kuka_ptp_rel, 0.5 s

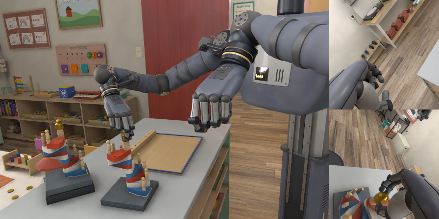R joints 37 53 -27 96 96 -92 -62, 479 -287 235, 0 0 -100, 1 100 0, 25, tips 15 26 124, 24 67 125, 6 65 125, -10 40 66, -22 39 59. L joints 84 38 -73 131 58 -108 92, 453 115 353, 0 0 -100, -98 -18 0, 9, tips 18 -30 106, 18 -64 107, 7 -44 74, -10 -40 66, -22 -39 59. Torso joints 795. Base. Camera 782 494 541, -49 -83 -26, -85 52 -5

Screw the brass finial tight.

R: PTP_REL {A1 -8.47, A2 5.47, A3 4.49, A4 10.08, A5 -7.21, A6 14.20, A7 23.53}
R: GRIP(4.4)
R: SET_thumb({thumb_x 1.6, thumb_y 14.3, thumb_z -4.2})
R: SET_index({index_x -0.7, index_y -8.5, index_z -1.6})
R: SET_middle({middle_x -1.1, middle_y -6.3, middle_z -2.5})
R: SET_ring({ring_x 0.1, ring_y 0.0, ring_z -5.1})
R: SET_little({little_x 1.1, little_y 1.4, little_z -2.8})
L: PTP_REL {A1 -0.02, A2 0.05, A3 0.01, A4 0.01, A5 0.00, A6 0.03, A7 -0.03}
L: GRIP(9.4)
